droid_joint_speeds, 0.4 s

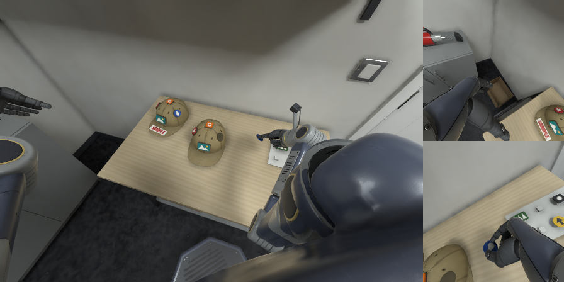R joints 41 7 18 106 25 -85 52, 398 -448 124, 65 47 -59, 15 -85 -51, 10, tips 16 29 125, 16 64 126, 7 44 69, -10 41 61, -21 40 56. L joints 5 88 55 22 -32 -76 26, 758 269 315, 7 -64 -77, -79 -51 35, 96, tips 15 12 123, 21 -106 124, 4 -106 125, -13 -107 122, -28 -104 102. Torso joints 643. Base. Head -28 53. Camera 100 -35 696, 53 -28 -80, -47 -88 0

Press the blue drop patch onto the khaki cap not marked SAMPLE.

[-0.35, -0.19, -0.24, 0.29, -0.49, 0.07, 1.26, 1.00, 0.000, 0.000, 0.000, 0.000, 0.000, 0.000, 0.000, 0.000, 0.000, 0.000, 0.000, 0.000, 0.000, 0.000, 0.000, 0.00, 0.00, 0.00, 0.00, 0.00, 0.00, 0.00, 0.00, 0.000, 0.000, 0.000, 0.000, 0.000, 0.000, 0.000, 0.000, 0.000, 0.000, 0.000, 0.000, 0.000, 0.000, 0.000, 0.000, 0.000, 0.000, 0.000, 0.00, 0.00]
